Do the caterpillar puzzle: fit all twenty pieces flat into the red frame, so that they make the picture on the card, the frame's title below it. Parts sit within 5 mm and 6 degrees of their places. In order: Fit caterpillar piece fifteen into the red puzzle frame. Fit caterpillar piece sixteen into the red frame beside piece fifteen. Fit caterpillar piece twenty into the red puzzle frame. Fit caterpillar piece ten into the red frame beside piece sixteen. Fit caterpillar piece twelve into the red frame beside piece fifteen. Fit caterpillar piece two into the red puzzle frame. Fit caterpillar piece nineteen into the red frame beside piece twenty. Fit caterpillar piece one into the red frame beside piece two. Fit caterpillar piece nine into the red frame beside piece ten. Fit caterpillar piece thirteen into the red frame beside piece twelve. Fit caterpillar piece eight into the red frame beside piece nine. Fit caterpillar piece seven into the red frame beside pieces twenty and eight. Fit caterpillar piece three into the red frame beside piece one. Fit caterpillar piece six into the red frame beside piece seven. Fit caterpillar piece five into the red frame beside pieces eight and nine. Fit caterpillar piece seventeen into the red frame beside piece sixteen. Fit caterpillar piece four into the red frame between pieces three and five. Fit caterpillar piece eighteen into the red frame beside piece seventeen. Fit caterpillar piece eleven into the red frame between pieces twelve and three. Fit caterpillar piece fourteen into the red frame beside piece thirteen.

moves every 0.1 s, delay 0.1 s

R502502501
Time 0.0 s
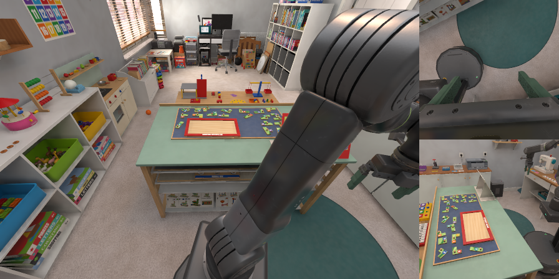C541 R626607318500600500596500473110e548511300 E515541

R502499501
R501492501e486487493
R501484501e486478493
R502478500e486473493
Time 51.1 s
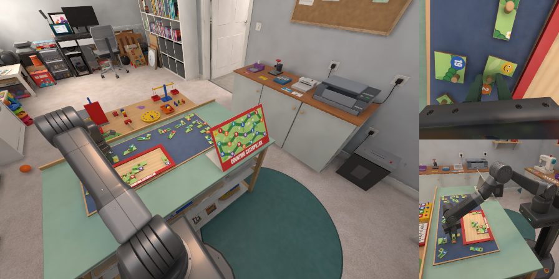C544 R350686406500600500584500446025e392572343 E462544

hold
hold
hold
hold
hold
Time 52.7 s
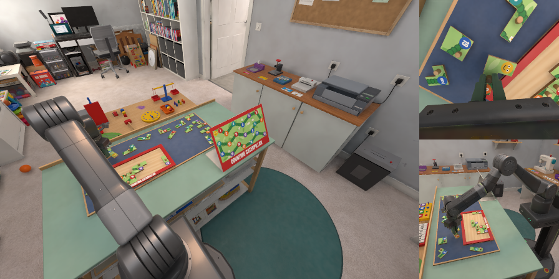C544 R353674402500600500600500491011e396562339 E462544

R509497485500453500500
R509498486500453500500
R509499486500453500500
R508499486500453500500
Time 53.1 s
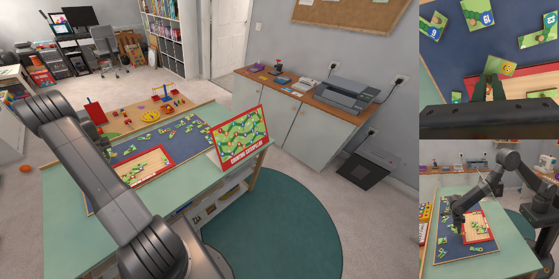C544 R356673395500600500582500557011e397556336 E462544

R509499486500452500500
R509500486500452500500
R509500486500453500500
R509500485500453500500
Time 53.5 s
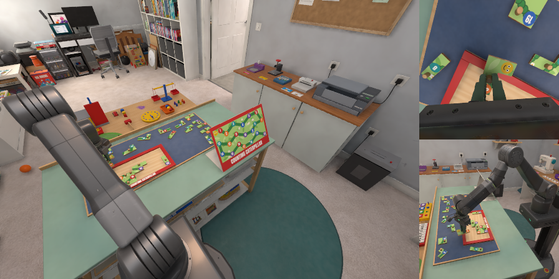C544 R360673390500600500525500597011e399551333 E462544

R510500485500452500500
R509500486500452500500
R509502487500454500500
R508503488500460500500
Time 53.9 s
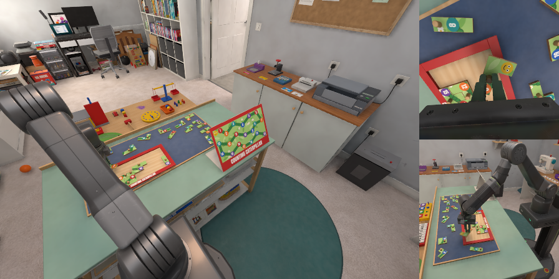C544 R363674384500600500456500590011e400548331 E462544

R507504490500467500500
R504506493500477500500
R503509495499486500500
R502512497499493500500
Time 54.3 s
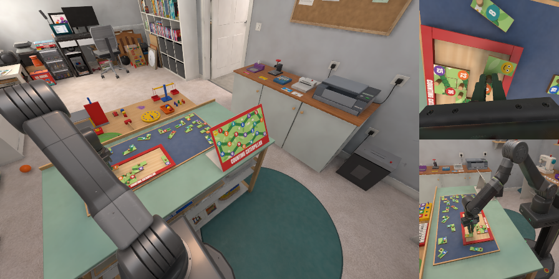C544 R366676380500600500418500558011e400547330 E462544

R501512499500498501500
R501508500
R501504500
hold
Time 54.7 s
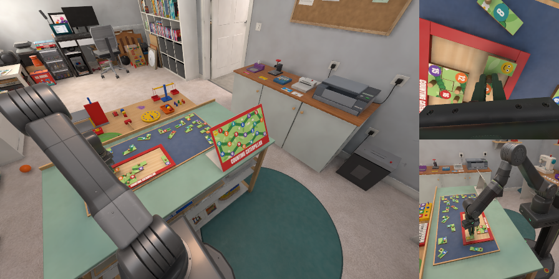C544 R366681379499600499415500553011e398549331 E462544

hold
R501500499
hold
hold
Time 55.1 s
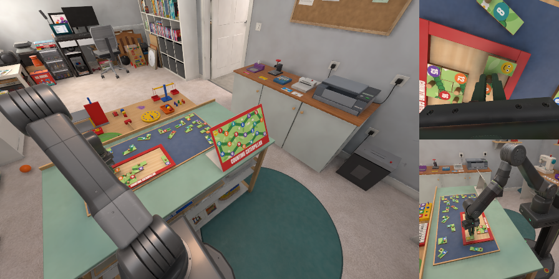C544 R366681379499600499415500553011e398550331 E462544

R500501500
R500503499
R500505499
R500505500
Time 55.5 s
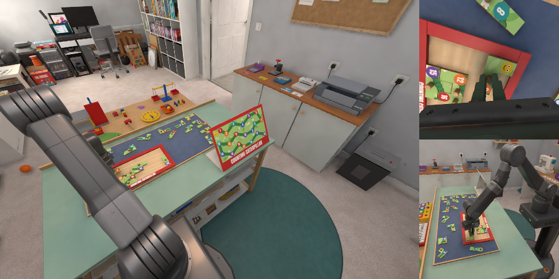C544 R366682379499600499415500553011e398550331 E462544

R500504500
R500503500
R500502499
hold
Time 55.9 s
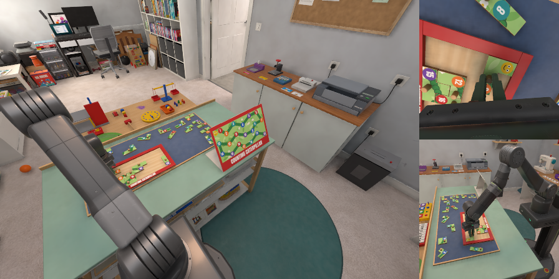C544 R366684379500600499415500553011e397552332 E462544

hold
R501500500500500500510
R501500500500500500509
hold
hold
